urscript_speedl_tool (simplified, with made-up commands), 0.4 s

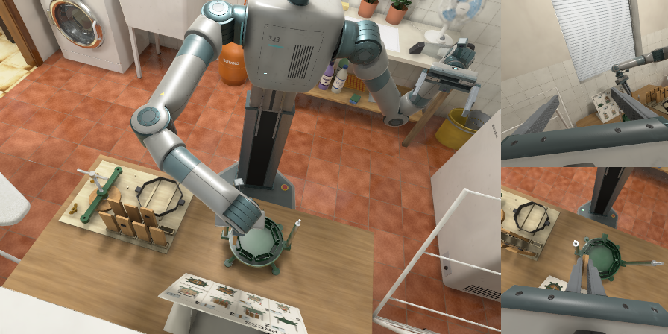R 51 875 435, 1 93 38, 100 0 -3, 11. L 605 543 678, -54 7 -84, -82 16 55, 128. Base. Camera 1148, 8 80 60, 99 -11 0

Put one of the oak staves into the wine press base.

right: speedl(in_tool([-0.004, 0.030, 0.123, 0.20, -0.01, -0.51]), a=5)
right: rq_move(255)
left: speedl(in_tool([0.000, 0.000, 0.000, 0.00, 0.00, 0.00]), a=5)
left: rq_move(0)
set_base([0.000, 0.000, 0.000])
